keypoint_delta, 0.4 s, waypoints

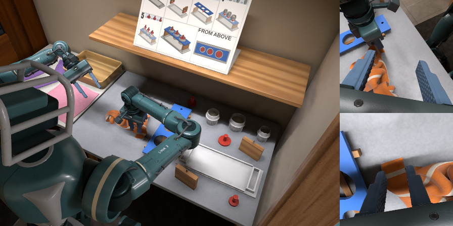R -132 947 772, 3 100 -2, -91 4 42, 28. L -311 771 835, 59 60 -54, -80 35 -49, 60. Base. Camera 1012, 2 73 68, 100 -3 0

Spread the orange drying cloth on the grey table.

R499550500 L500500500500499500500499500 B500500500
